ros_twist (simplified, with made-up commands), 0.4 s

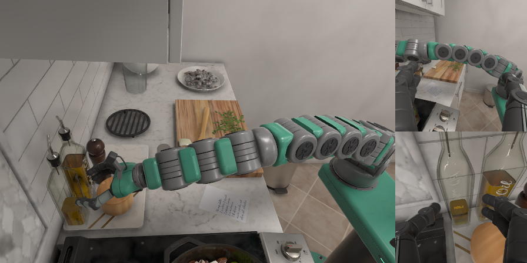R 1015 -96 154, 86 -23 -45, -26 -97 0, 65, tips 0 -41 145, 12 41 147, -12 41 147. L 416 216 346, 9 -99 -7, -100 -9 1, 126, tips 0 75 145, 12 -74 147, -12 -74 147. Camera 867 347 707, -19 -74 -65, -98 19 8

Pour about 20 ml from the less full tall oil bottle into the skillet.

right_twist: {linear: {x: 0.091, y: -0.010, z: -0.043}, angular: {x: -0.02, y: -0.04, z: -0.03}}
right_gripper: {position: 0.065}
right_thumb: {thumb_x: 0.000, thumb_y: 0.000, thumb_z: 0.000}
right_index: {index_x: 0.000, index_y: 0.000, index_z: 0.000}
right_middle: {middle_x: 0.000, middle_y: 0.000, middle_z: 0.000}
left_twist: {linear: {x: 0.000, y: 0.000, z: 0.000}, angular: {x: 0.00, y: 0.00, z: 0.00}}
left_gripper: {position: 0.126}
left_thumb: {thumb_x: 0.000, thumb_y: 0.000, thumb_z: 0.000}
left_index: {index_x: 0.000, index_y: 0.000, index_z: 0.000}
left_middle: {middle_x: 0.000, middle_y: 0.000, middle_z: 0.000}
